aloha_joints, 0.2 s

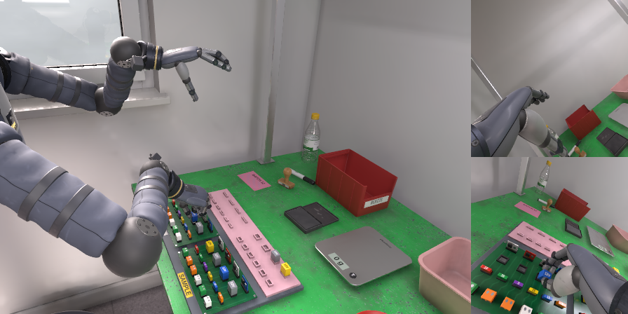R joints 49 33 -83 105 15 -69 90, 516 -63 809, 5 17 -98, 100 -9 4, 10, tips 15 34 124, 24 59 125, 7 60 125, -10 43 56, -22 42 51. L joints 60 13 -50 117 4 -83 47, 587 -26 1191, 64 -18 -74, -72 20 -67, 96, tips 15 12 123, 21 -106 124, 4 -106 125, -13 -107 122, -28 -104 102. Torso joints 724. Base. Camera 239 -823 1421, 42 78 -46, 89 -46 3
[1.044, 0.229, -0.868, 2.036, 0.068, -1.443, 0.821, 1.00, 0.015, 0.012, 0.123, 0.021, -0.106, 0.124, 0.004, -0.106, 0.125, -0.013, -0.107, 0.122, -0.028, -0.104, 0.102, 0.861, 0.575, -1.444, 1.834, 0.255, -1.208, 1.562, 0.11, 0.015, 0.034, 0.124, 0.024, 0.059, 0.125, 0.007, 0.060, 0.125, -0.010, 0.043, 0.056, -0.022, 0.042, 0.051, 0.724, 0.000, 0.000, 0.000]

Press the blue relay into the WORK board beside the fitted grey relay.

[1.044, 0.230, -0.868, 2.035, 0.068, -1.442, 0.821, 1.00, 0.015, 0.012, 0.123, 0.021, -0.106, 0.124, 0.004, -0.106, 0.125, -0.013, -0.107, 0.122, -0.028, -0.104, 0.102, 0.866, 0.546, -1.456, 1.812, 0.243, -1.253, 1.553, 0.00, 0.018, 0.058, 0.115, 0.022, 0.047, 0.121, 0.006, 0.049, 0.120, -0.010, 0.043, 0.056, -0.021, 0.041, 0.052, 0.724, 0.000, 0.000, 0.000]
